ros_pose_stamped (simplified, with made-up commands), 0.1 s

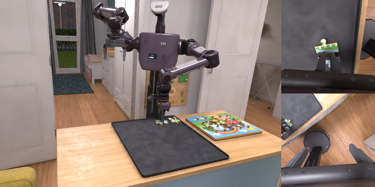R 367 -250 384, 0 0 -100, 0 -100 0, 110. L 425 77 30, 0 1 -100, -93 -38 0, 11. Base. Camera 1642 121 547, -95 -14 -28, -16 99 5
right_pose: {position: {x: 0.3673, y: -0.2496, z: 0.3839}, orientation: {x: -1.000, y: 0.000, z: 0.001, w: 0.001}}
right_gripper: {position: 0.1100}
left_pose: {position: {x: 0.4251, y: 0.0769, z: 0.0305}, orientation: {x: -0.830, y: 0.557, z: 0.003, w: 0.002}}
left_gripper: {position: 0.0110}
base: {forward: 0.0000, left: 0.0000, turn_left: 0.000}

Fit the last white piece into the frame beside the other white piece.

right_pose: {position: {x: 0.3676, y: -0.2496, z: 0.3838}, orientation: {x: -1.000, y: 0.000, z: 0.001, w: 0.000}}
left_pose: {position: {x: 0.4251, y: 0.0772, z: 0.0408}, orientation: {x: -0.830, y: 0.557, z: 0.002, w: 0.002}}
left_gripper: {position: 0.0000}
base: {forward: -0.0002, left: 0.0001, turn_left: 0.001}
